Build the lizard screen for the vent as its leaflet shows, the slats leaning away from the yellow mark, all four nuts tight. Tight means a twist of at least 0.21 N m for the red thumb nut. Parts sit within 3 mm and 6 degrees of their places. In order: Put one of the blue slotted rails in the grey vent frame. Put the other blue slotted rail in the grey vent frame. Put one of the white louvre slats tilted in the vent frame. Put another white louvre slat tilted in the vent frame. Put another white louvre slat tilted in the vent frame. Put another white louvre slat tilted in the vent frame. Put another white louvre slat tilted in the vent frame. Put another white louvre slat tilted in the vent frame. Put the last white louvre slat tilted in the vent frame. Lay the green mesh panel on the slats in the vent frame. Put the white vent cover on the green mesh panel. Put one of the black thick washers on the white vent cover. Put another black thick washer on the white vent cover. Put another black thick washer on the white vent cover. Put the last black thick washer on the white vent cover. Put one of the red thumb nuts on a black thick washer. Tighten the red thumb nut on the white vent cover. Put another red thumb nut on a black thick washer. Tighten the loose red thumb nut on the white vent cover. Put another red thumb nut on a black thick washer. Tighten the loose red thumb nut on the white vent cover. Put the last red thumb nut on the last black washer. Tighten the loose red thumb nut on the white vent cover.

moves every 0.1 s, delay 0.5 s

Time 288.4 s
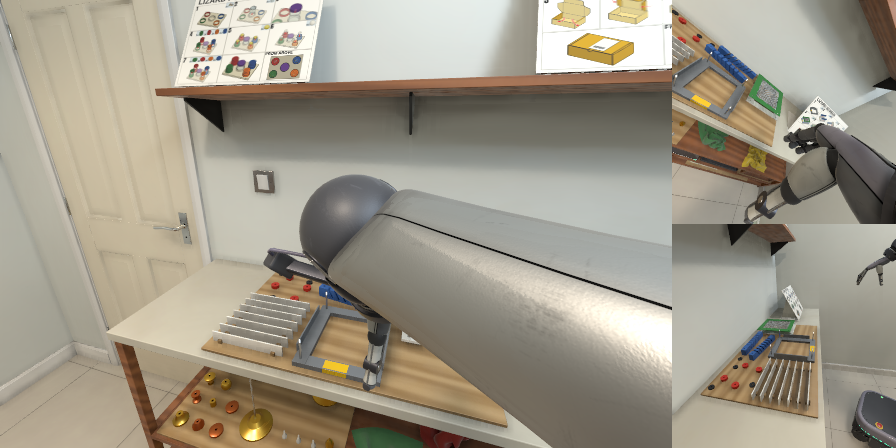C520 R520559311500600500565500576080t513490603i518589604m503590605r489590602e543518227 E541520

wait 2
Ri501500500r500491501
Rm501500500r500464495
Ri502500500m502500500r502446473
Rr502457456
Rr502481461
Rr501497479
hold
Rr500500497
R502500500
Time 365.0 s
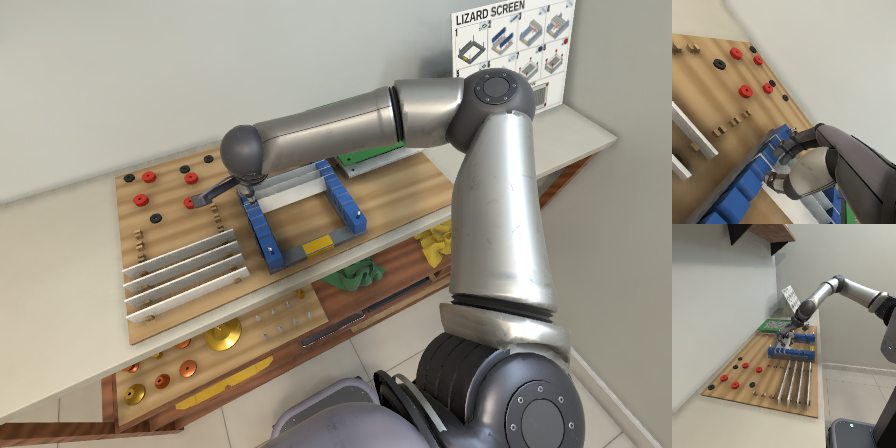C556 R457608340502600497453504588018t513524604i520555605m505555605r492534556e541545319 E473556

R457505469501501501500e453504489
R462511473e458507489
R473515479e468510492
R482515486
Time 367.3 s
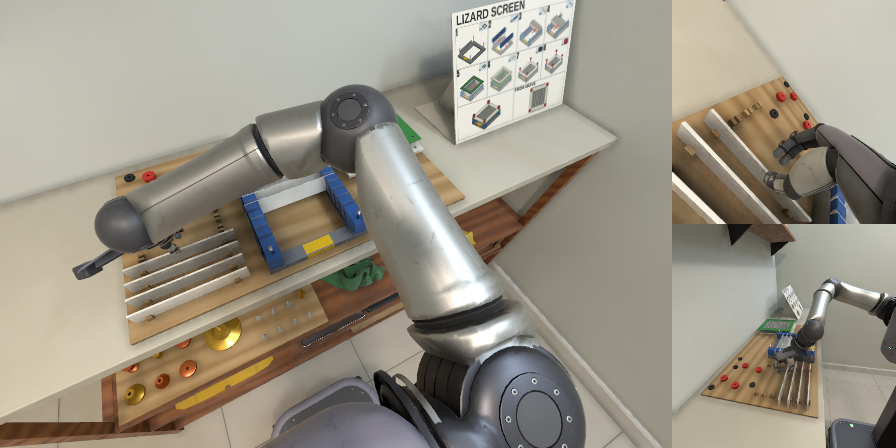C556 R427614319500600500455500589018t513524604i520555605m505555605r492534556e509547314 E473556

R500502499
hold
hold
Rt500504500i500496500m500495500
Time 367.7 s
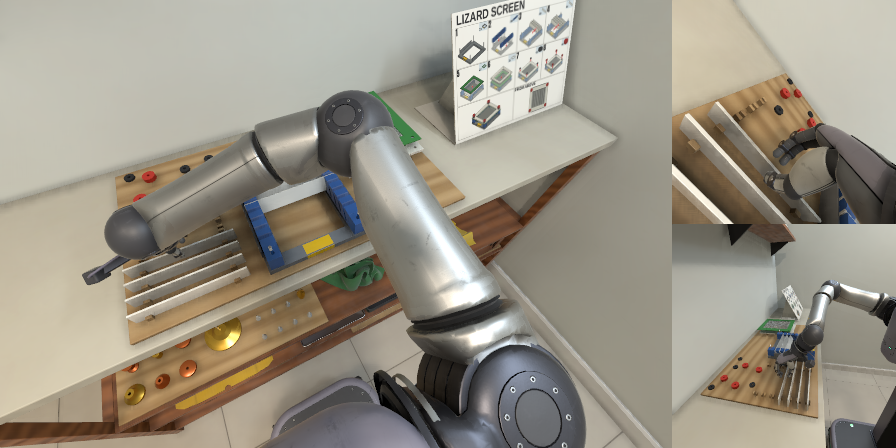C556 R427619319500600499455501589018t513524604i520555605m505555605r492534556e508549314 E473556

hold
Rm500495500
Rt500503500i500496500m500495500
Rt500503500m500495500
Rt500503500i500496500m500495500
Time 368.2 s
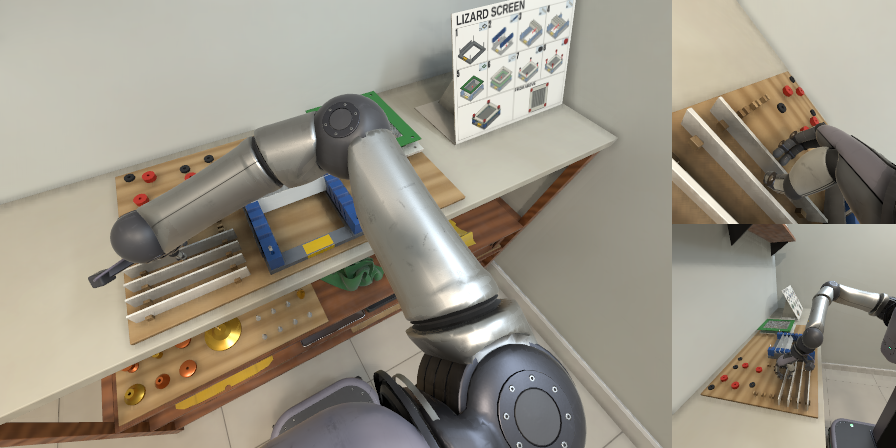C556 R428621319500600500455500589016t513525604i520554605m505554605r492534556e508550314 E473556

Rt500503500i500496500m500495500
Rt500504500i500496500
Rt500499500i500496500m500500499
Rt500502499i500500499m500497498
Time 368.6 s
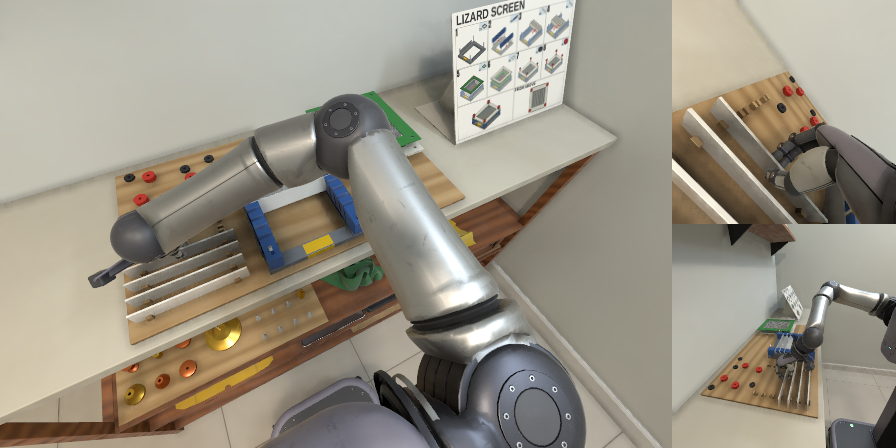C556 R428621319500600500455500589007t513529604i520550605m505548605r492534556e508550314 E473556

Rt500508497i499498498m500495497r500500499
Rt501514495i498496498m499493497r500500497
R500498499t501514495m499493497
R500495499i499495498m499492496
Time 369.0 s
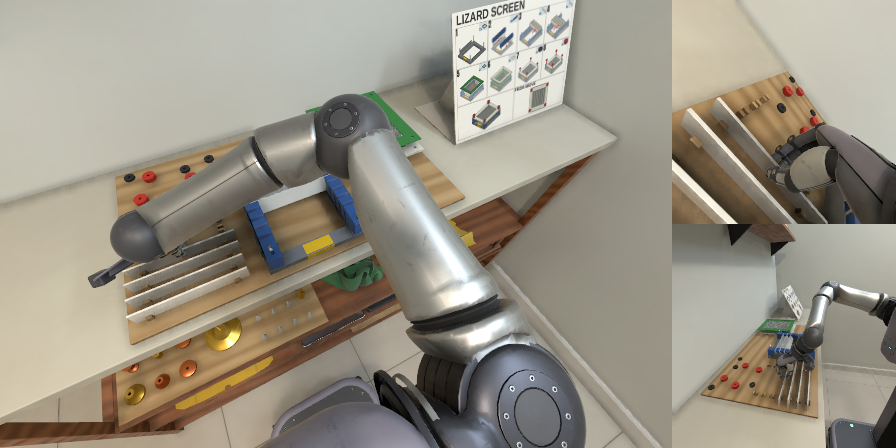C556 R427621319500600500455500589002t513531605i520545605m505545606r492534556e508550314 E473556

R500486499r500500498
R500475499r500500498e505490499
R501462500500501500500r500500498e508485498
R503453501e512481498
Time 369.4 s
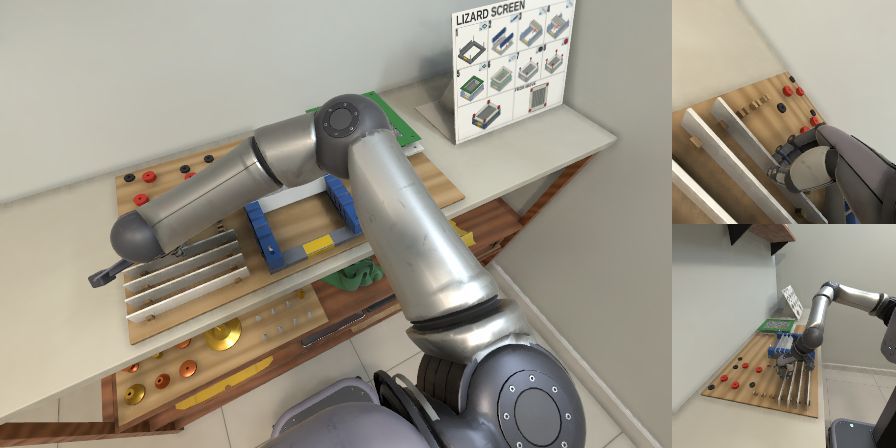C556 R428621319500600500455500589000t513532604i519545605m505544605r492534554e508550314 E473556

R511453507498500498500r500500498
R524463515494500497500
R536476524491500495500
R543487530489500495500r500501498e543501513
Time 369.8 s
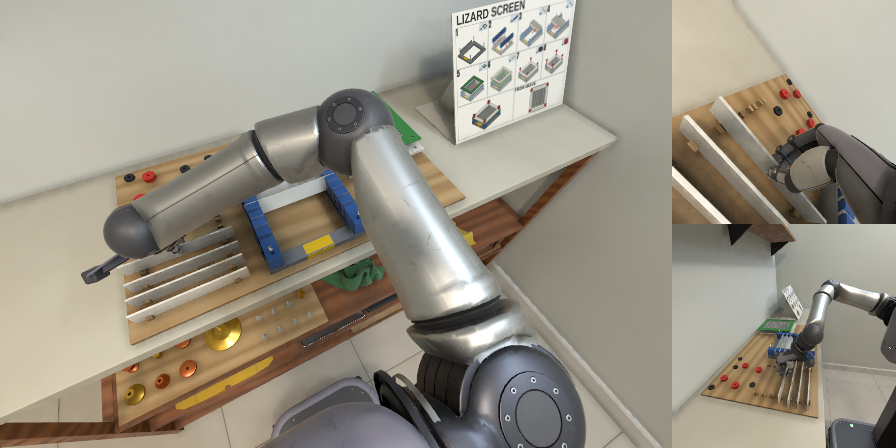C556 R428615319500600500455500589000t513532604i520545604m505544605r492534551e509547314 E473556

R546494532488500494500e544506513
R547498532488500494500e543509511
R548500532488500494500e541510509
R548500532488500494500r499501499e539509506
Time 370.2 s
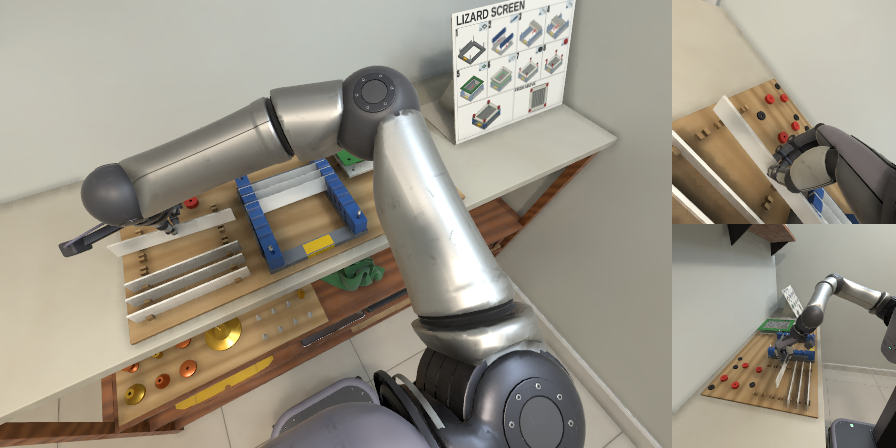C556 R432603322502600496455504589000t513532604i520545604m505544605r492534549e514542314 E473556

R548500533488500494500e535510505
R548500533488500494500e531510503
R548500533488500493500e528510502
R548500532488500493500e524510501
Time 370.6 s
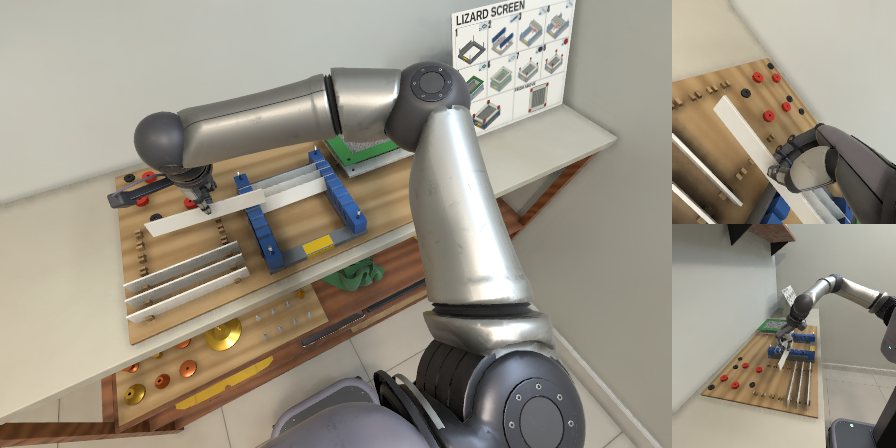C556 R446601331508598484456518588000t513532604i520545604m505544605r492535548e527543318 E473556

R546502530489500494500
R541507527490500495500
R531512521493500496500
R518516512
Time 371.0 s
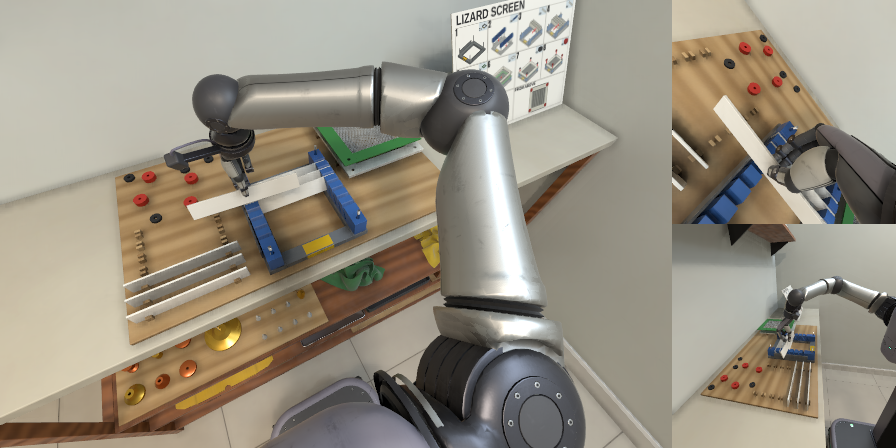C556 R464601343515594469458534584000t513532604i520545604m505544605r491536547e541547320 E473556

R508514505
hold
hold
hold
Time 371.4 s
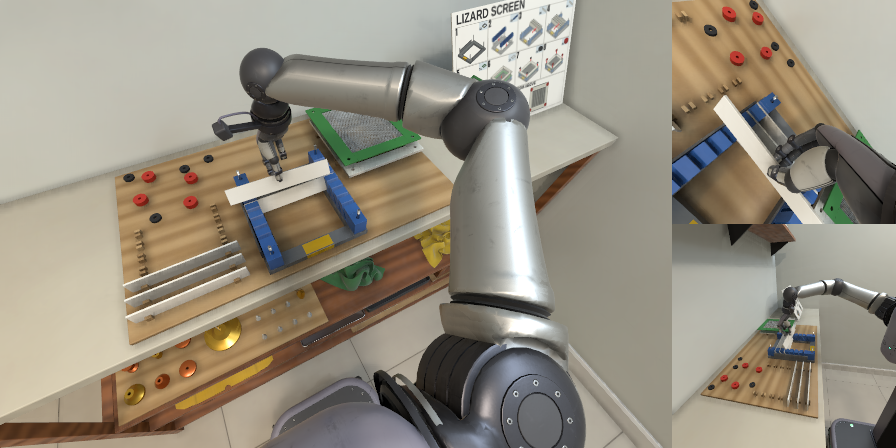C556 R476602351520589459460545580000t513532604i520545604m505544605r491536547e546549320 E473556

hold
hold
hold
hold
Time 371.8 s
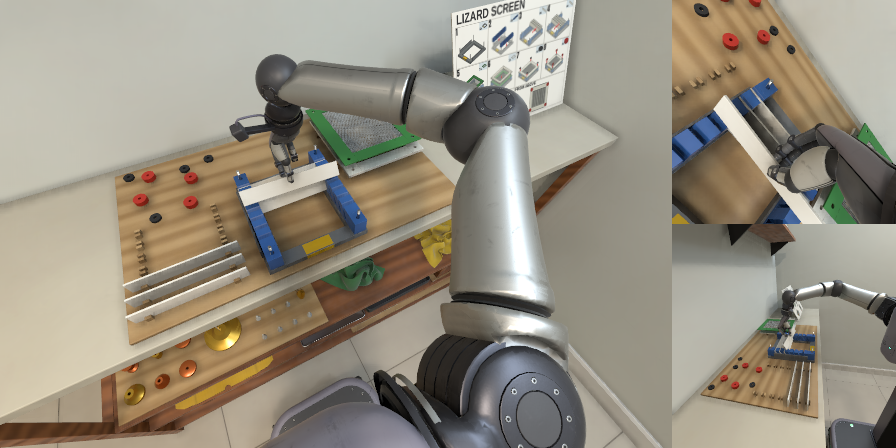C556 R480606353521588457461548579000t513532604i520545604m505544605r491536547e547551320 E473556

R499498498
hold
hold
R499503498499496502500
R500506497498493504500
hold
R500503498499496502500
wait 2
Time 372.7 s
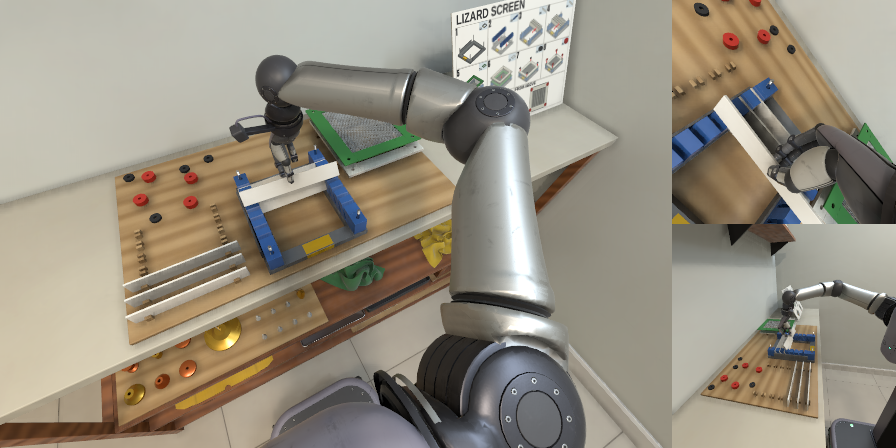C556 R479606353521588458460547578000t513532604i520545604m505544605r491536547e547551320 E473556

hold
hold
R501502499501500501500
R501505499
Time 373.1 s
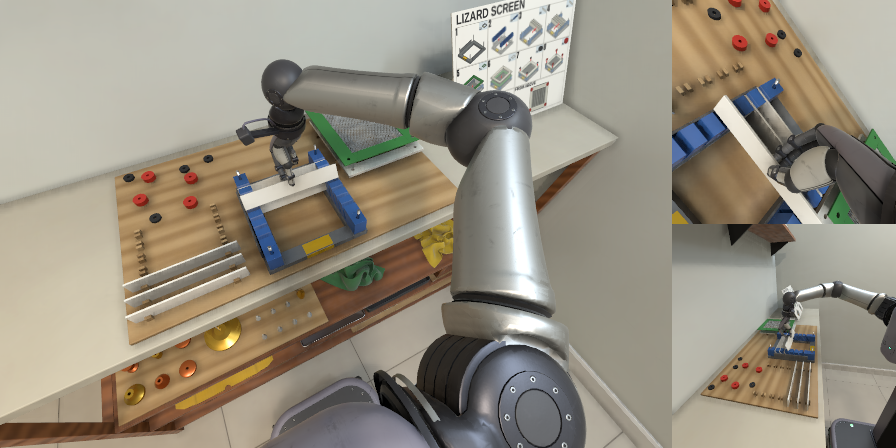C556 R480608353521588457454548575000t513532604i520545604m505544605r491536547e549552320 E473556

R502507497
R502507496
R501505496
hold
hold
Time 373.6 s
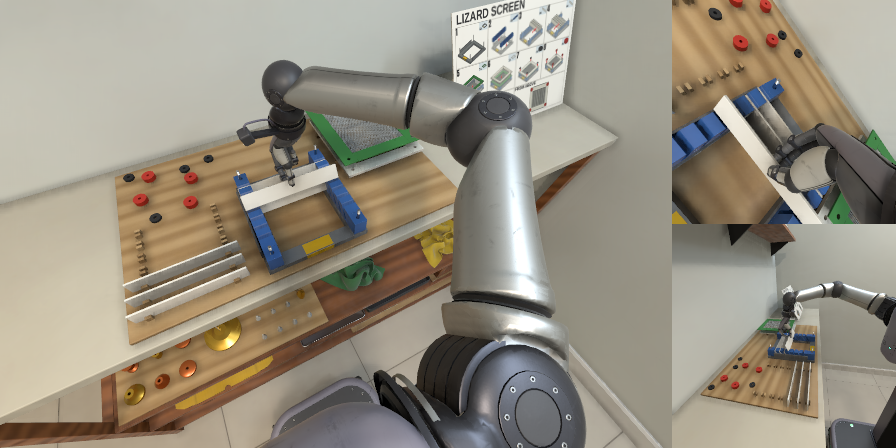C556 R480609353521588458454547575000t513532604i520545604m505544605r491536547e549553320 E473556

hold
hold
R500500498502500501500
R500501497505500502500e508503499
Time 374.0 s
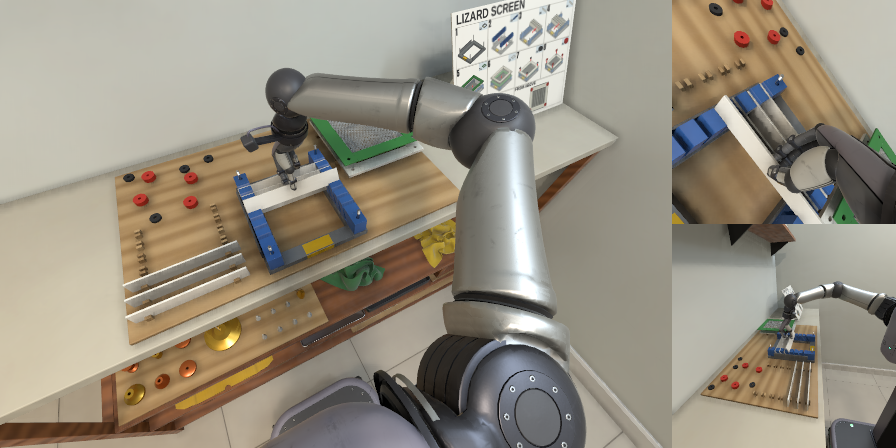C556 R480611352520588458454547575000t513532604i520545604m505544605r491536547e550553320 E473556

R501502496509500504500
R502503495511500505500
R502504494513500506500
R502504494514500507500
R502503494515500507500
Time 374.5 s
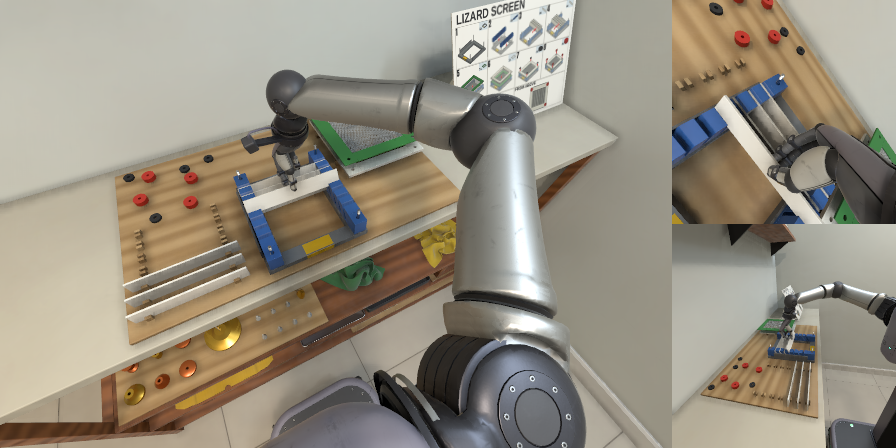C556 R480611352520589459453546576000t513532604i520545604m505544605r491536547e550553320 E473556

R502504494514500507500
R502505493514500507500
R502506493514500507500
R502506493512500506500
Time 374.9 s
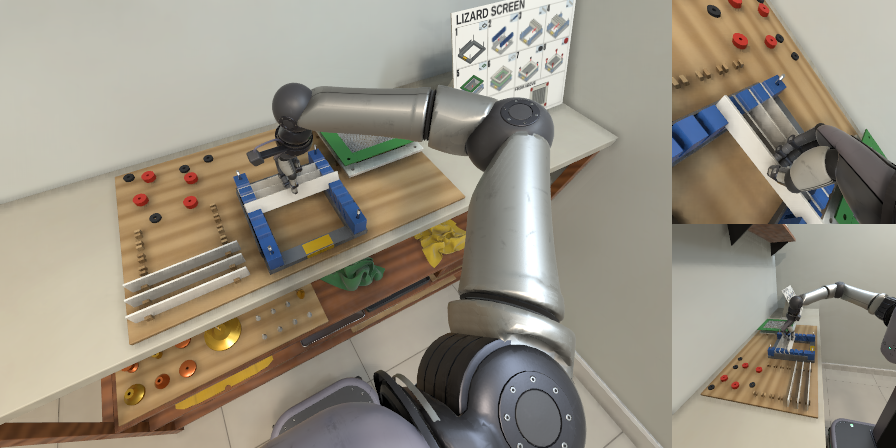C556 R481613351514595472451532581000t513532604i520545604m505544605r491536547e557554319 E473556

R501505494510499505500
Rt500512496m500493497
R500501498503500502500
R499500499
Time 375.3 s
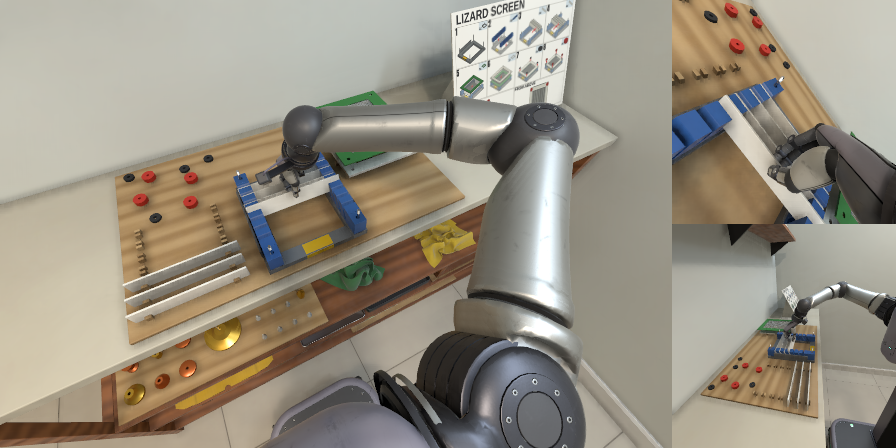C556 R482614350508599485449517585000t513532604i520545605m505544605r491536547e561554317 E473556

Rm498492496
hold
hold
R500500498t500506498i499497499m500496498
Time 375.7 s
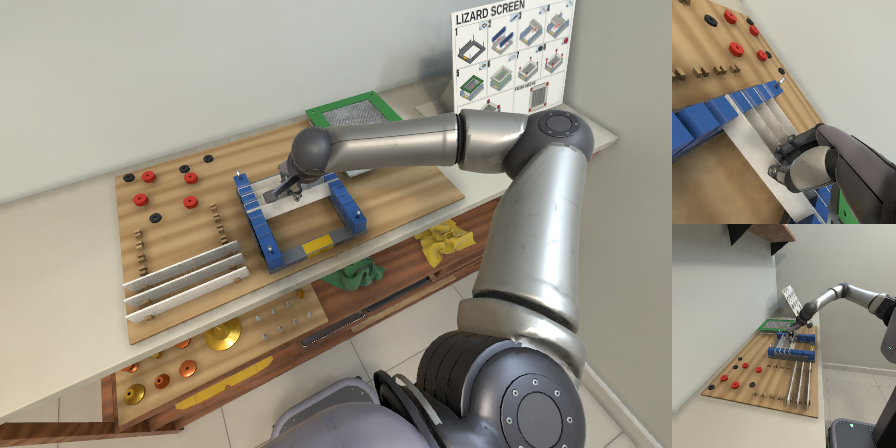C556 R482616349503600495448506585000t513533604i520546605m506544606r491536547e566556316 E473556

R501500497t501500500i501500500m501500500
Rt500498500i500501500m501502500
Rt500497500i500502500m501502500
Rt500496500i500503499m501503499
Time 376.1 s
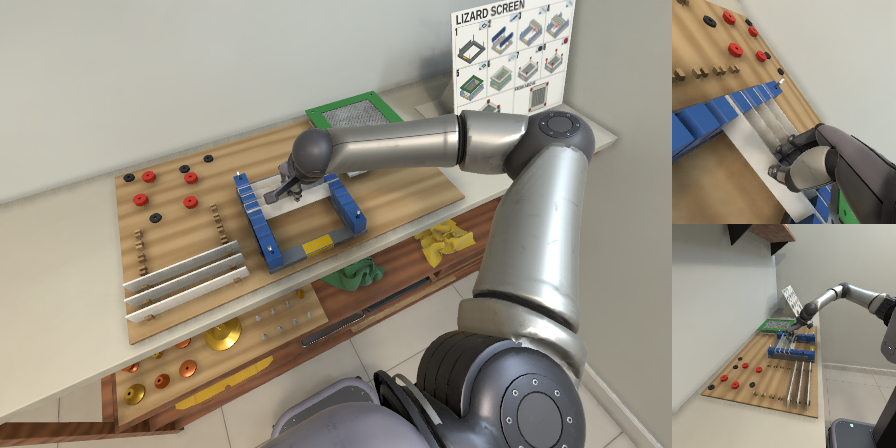C556 R482616349502600496449505586000t513533604i520546605m504544606r491536547e566556316 E473556

Rt500495500i500504499m500508499r500499502
Ri500505500m500508499r500499504
Rm500508499r501499504
Rt500499501i499501501m500507500r501499505
Ri500499500m500507500r500499505
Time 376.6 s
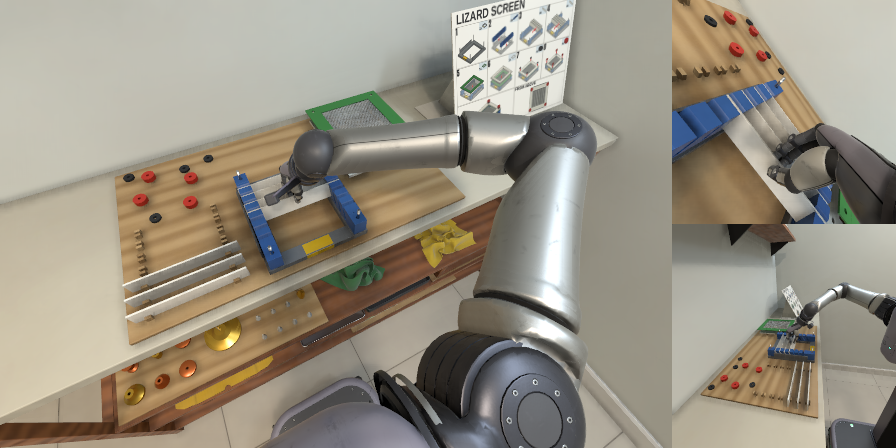C556 R482616349502600495449505586003t513531604i520549605m505547607r491536547e566556315 E473556

Rm500507501
R498498502t500498500i500501500m500509501r500500502
R498496503m500510502
R496492504m500510502e499501501
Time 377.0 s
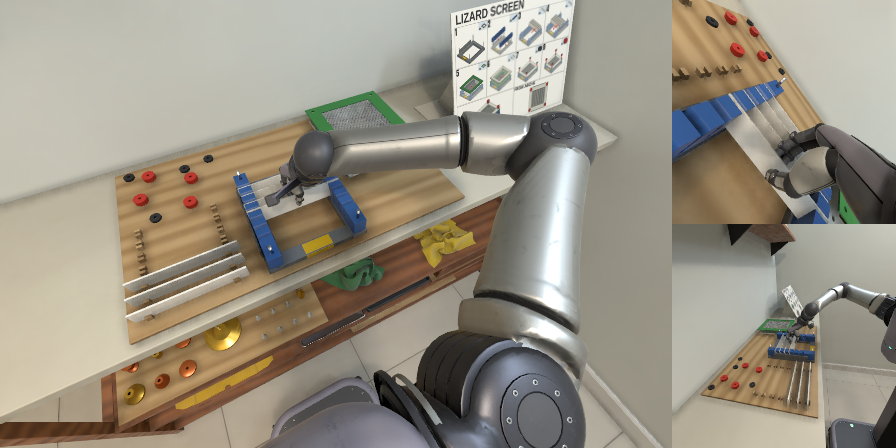C556 R482616348502600496449505586012t513527604i520554605m505550604r491535550e566556316 E473556

R493484504m500510502
R487480498
R476479487m500503501
R467483476501501500500m500497500
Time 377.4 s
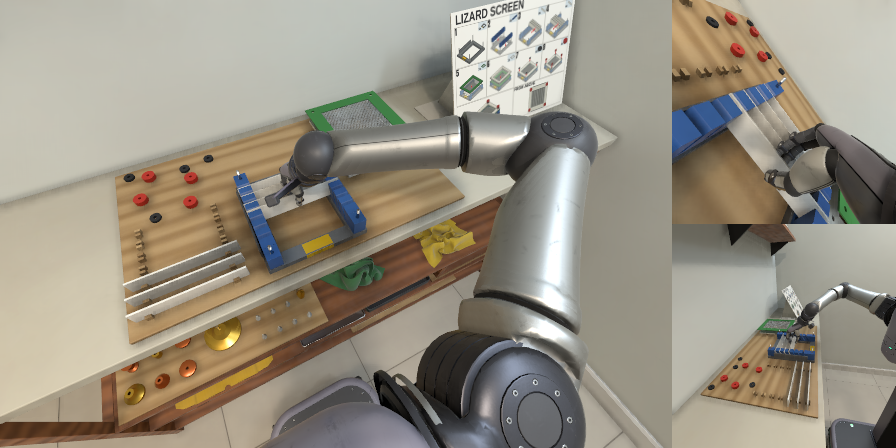C556 R482616348502600496449505586014t513526605i520554605m505551603r491534555e566556316 E473556

R459490469501502500500m500494500
R455495466502502500500e458490510
R453498465502502500500e454491509
R453499464501502501500m500498500e452493507
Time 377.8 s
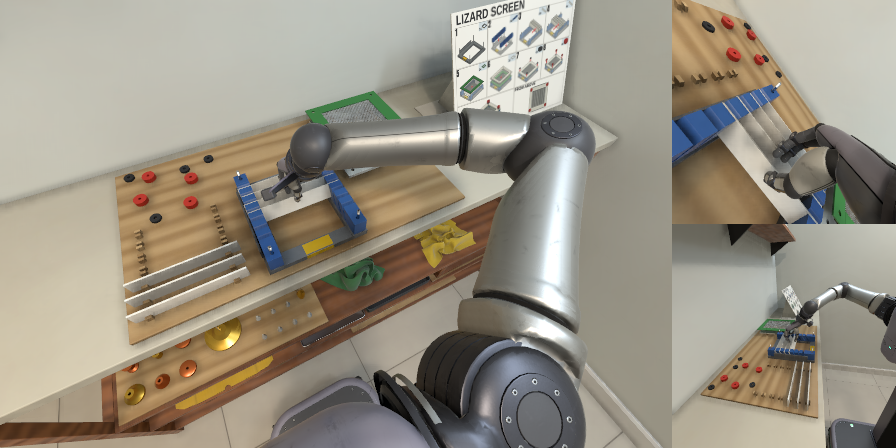C556 R481612349502600496449505586020t513525604i520554605m505561605r492534555e566555316 E473556

R453499464501502501500e450493505
R453499463501502501500e448494502
R453499463e446495499
R453499463501502501500e446496496
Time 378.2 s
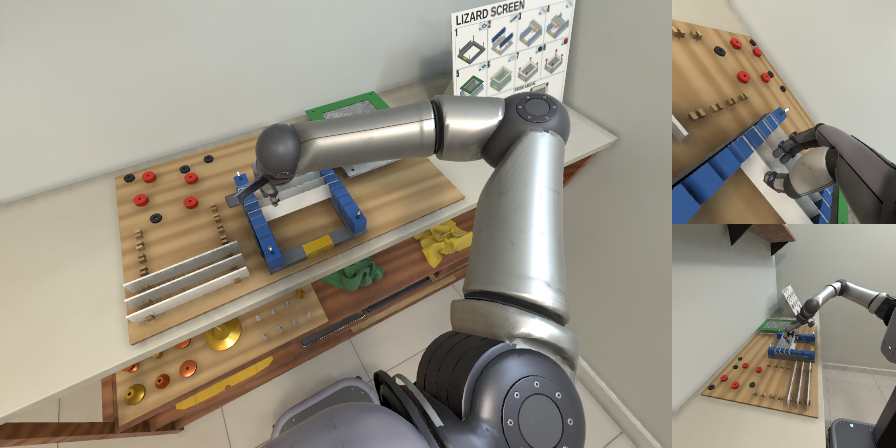C556 R470608341502600497450504587018t513524604i520554605m505556606r492534555e556551318 E473556

R453500463501502500500e444497492
R455502465501502501500e447499490
R459508468501502501500e452503489
R466513473e459507490
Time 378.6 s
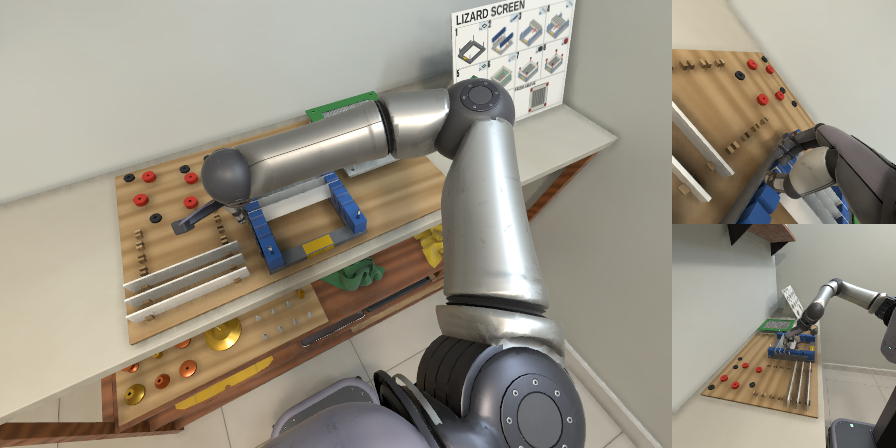C556 R455608330501600498452503588017t513524604i520554605m505555606r492534555e540549320 E473556

R476515481
R486514488
R494510494501500500500
hold
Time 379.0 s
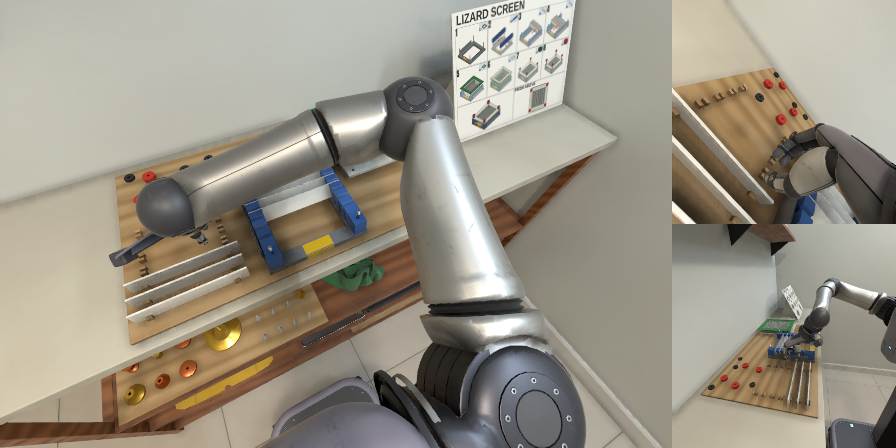C556 R440608319501600499454501589017t513524604i520554605m505554606r492534555e523548319 E473556

hold
hold
hold
hold
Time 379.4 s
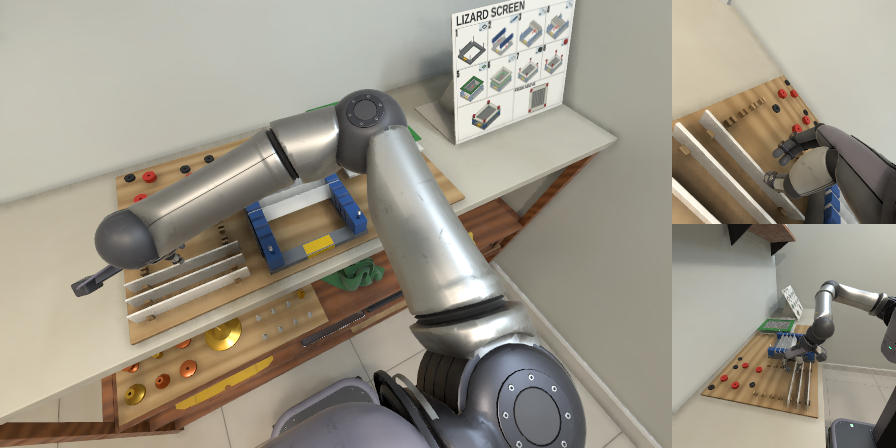C556 R431613312500600499455501589017t513524604i520554605m505554606r492534555e512550316 E473556

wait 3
R500507500
R501514500
R501519500
R500519499
R500513499
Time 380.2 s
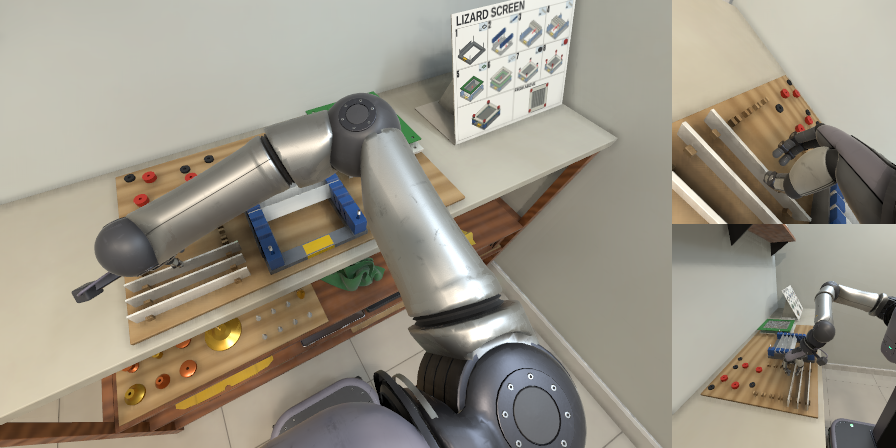C556 R431614312500600500455500589017t513524604i520554605m505554606r492534555e511550316 E473556

hold
hold
hold
hold
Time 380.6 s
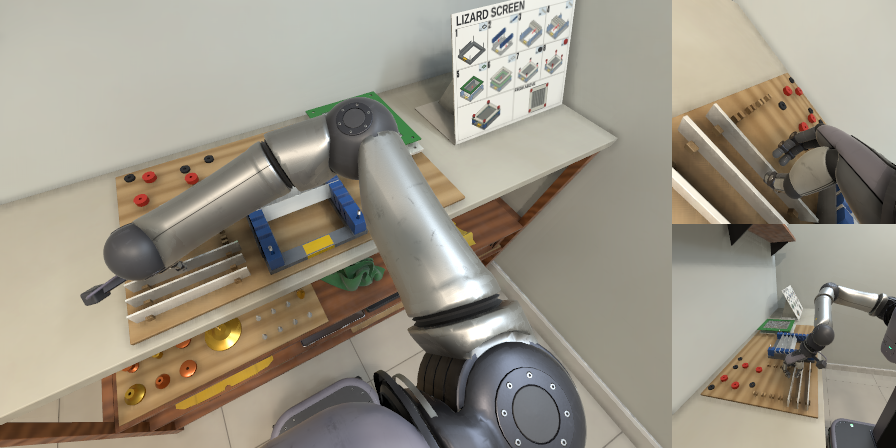C556 R431618312500600500455500589017t513524604i520554605m505554606r492534555e510552316 E473556

Rt500505500i500495500m500494500
hold
Ri500494500m500494500
Rt500505500i500494500m500494500
Ri500494500m500494500
Rt500504500i500494500m500494500
